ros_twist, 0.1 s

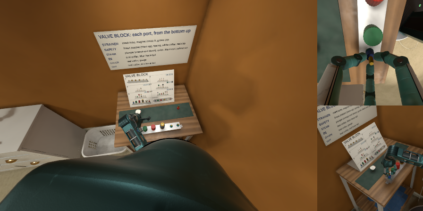R 315 268 81, -8 -1 -100, -100 -2 8, 19, tips 0 -17 152, 15 9 152, -16 9 152. Base. Head 20 57. Camera 96 24 844, 51 18 -84, 34 -94 0

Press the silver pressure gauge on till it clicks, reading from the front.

twist: {linear: {x: 0.052, y: 0.025, z: 0.110}, angular: {x: 0.00, y: 0.00, z: -0.22}}
gripper: {position: 0.036}
thumb: {thumb_x: 0.000, thumb_y: -0.056, thumb_z: 0.000}
index: {index_x: 0.052, index_y: 0.031, index_z: 0.000}
middle: {middle_x: -0.045, middle_y: 0.030, middle_z: 0.001}
cmd_vel: {linear: {x: 0.000, y: 0.000}, angular: {z: 0.00}}
head: {pan: 0.00, tilt: 0.00}
